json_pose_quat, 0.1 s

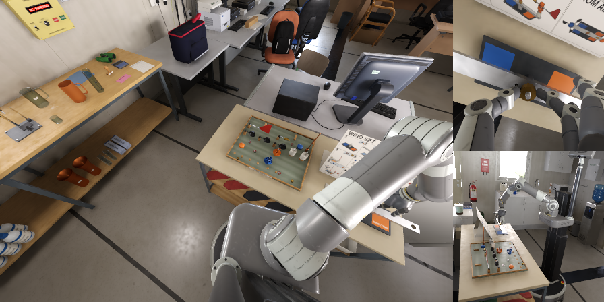R 382 -518 101, 1 0 -100, 7 -100 0, 29, tips 0 -28 176, 30 95 176, 0 24 178, -30 95 176. Base. Camera 7 174 924, 52 14 -85, 25 -97 0
{"arm": {"position": [0.382, -0.518, 0.101], "rotation": [0.000, 0.999, 0.036, 0.003], "gripper": 0.029, "thumb": [0.000, -0.028, 0.176], "index": [0.030, 0.095, 0.176], "middle": [0.000, 0.024, 0.178], "ring": [-0.030, 0.095, 0.176]}, "base": [0.000, 0.000, 0.000]}

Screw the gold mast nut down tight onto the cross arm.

{"arm": {"position": [0.381, -0.518, 0.101], "rotation": [-0.004, 0.981, -0.194, 0.002], "gripper": 0.013, "thumb": [0.000, -0.019, 0.173], "index": [0.030, 0.096, 0.176], "middle": [0.000, 0.011, 0.174]}}
